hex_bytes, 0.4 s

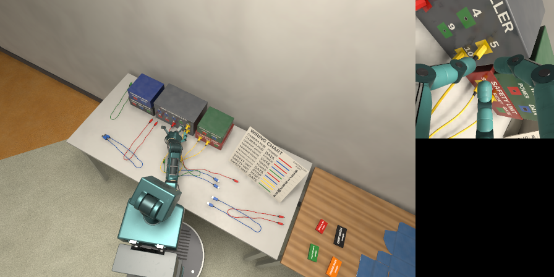R -44 1493 836, 41 50 77, 88 -44 -18, 25, tips 0 -21 152, 18 11 152, -18 11 152. Base. Camera 2449, 7 88 47, 100 -8 0

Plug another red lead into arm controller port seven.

81187F7717F37E782BD3C800800800800800800800800800800800800
